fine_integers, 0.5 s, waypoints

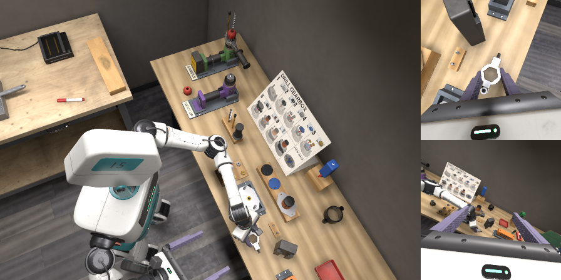R 401 -150 464, 70 61 -37, 71 -64 28, 128. L 576 1 18, 37 -16 -91, -39 -92 0, 50. Base. Camera 382 -279 1506, -6 43 -90, 98 21 4
40055,-14954,46374,-21121,-11870,-16109,12800,57630,82,1848,29302,-6004,6231,5043,0,0,0

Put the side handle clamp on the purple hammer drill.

40057,-14952,46376,-21121,-11871,-16109,12800,57030,1072,6918,29390,-6037,6266,3565,-14,1,0
